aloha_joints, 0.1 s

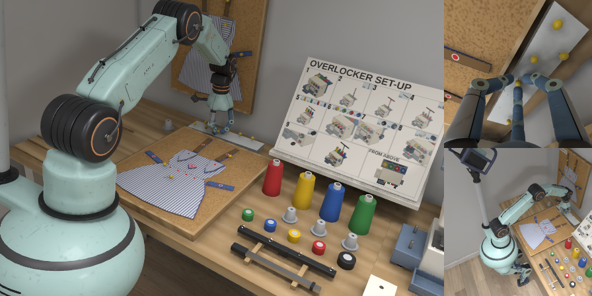R joints -3 50 68 -1 53 6, 612 35 18, 1 -1 -100, 100 -3 1, 18, tips 0 -17 146, 15 8 146, -15 9 146. Torso joints 262. Base. Camera -525 -574 668, 78 40 -49, 50 -86 9
[-0.059, 0.877, 1.185, -0.024, 0.920, 0.099, 0.13, 0.000, -0.017, 0.146, 0.015, 0.008, 0.146, -0.015, 0.009, 0.146, 0.262, 0.000, 0.000, 0.000]

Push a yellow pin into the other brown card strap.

[-0.057, 0.884, 1.161, -0.014, 0.954, 0.091, 0.13, 0.000, -0.017, 0.146, 0.015, 0.008, 0.146, -0.015, 0.009, 0.146, 0.262, 0.000, 0.000, 0.000]
